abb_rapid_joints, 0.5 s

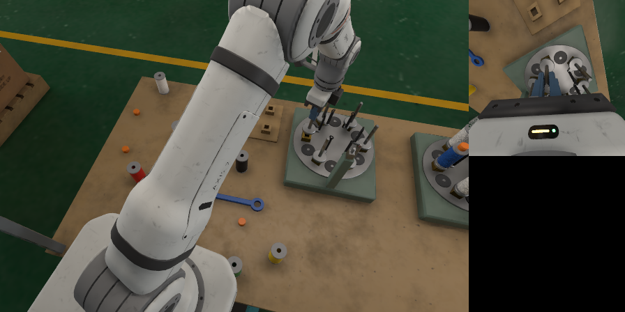R joints 17 46 89 0 45 -93, 634 -177 969, 0 0 -100, 97 -25 0, 9. Torso joints 611. Base. Camera 71 -148 1605, 47 19 -86, 36 -93 -1
MoveAbsJ [17.2,46.2,89.4,0.3,44.6,-92.8], vmax, fine, tool0;
g_MoveTo 9.1;
Set_torso [610.6];
Set_base [0.0,0.0,0.0];

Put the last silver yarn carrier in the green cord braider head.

MoveAbsJ [17.1,48.5,89.3,0.3,42.4,-92.6], vmax, fine, tool0;
g_MoveTo 0.2;
